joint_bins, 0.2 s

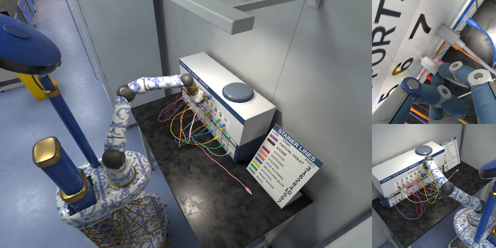R joints -57 51 -84 81 -118 -68 -25, 653 106 1058, 44 1 -90, -90 -1 -44, 21, tips 0 28 100, 9 10 146, -8 11 147. Torso joints 481. Base. Camera 114 -739 1892, 31 64 -70, 88 -47 -3

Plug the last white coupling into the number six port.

133 130 130 120 128 125 131 13 128 128 128 128 128 128 128 128 128 128 128 128 128
